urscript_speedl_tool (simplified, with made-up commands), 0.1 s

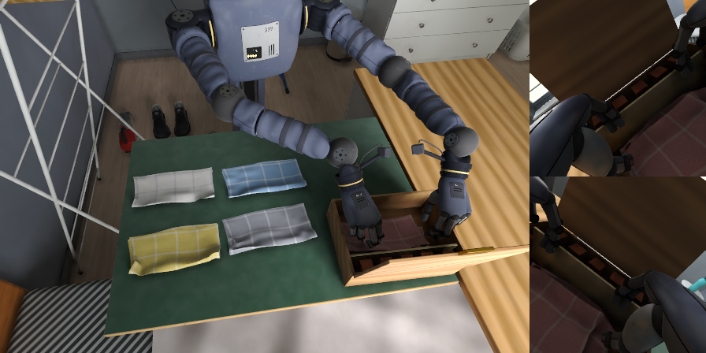R 261 708 328, 19 97 -16, 28 -21 -94, 38, tips 15 20 125, 24 73 125, 6 74 125, -10 40 66, -21 39 60. L 425 707 347, -14 97 -20, 6 21 98, 38, tips 15 -20 125, 23 -74 126, 6 -74 125, -10 -40 66, -21 -39 60. Base. Camera 799, 0 82 58, 100 0 0

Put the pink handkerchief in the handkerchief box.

right: speedl(in_tool([0.015, -0.027, -0.101, 0.07, -0.01, 0.01]), a=5)
right: rq_move(149)
right: set_thumb([0.000, 0.000, 0.000])
right: set_index([0.000, 0.000, 0.000])
right: set_middle([0.000, 0.000, 0.000])
right: set_ring([0.000, 0.000, 0.000])
right: set_little([0.000, 0.000, 0.000])
left: speedl(in_tool([0.022, 0.028, -0.097, -0.05, 0.03, -0.02]), a=5)
left: rq_move(148)
left: set_thumb([0.000, 0.000, 0.000])
left: set_index([0.000, 0.000, 0.000])
left: set_middle([0.000, 0.000, 0.000])
left: set_ring([0.000, 0.000, 0.000])
left: set_little([0.000, 0.000, 0.000])
set_base([0.000, 0.000, 0.00])
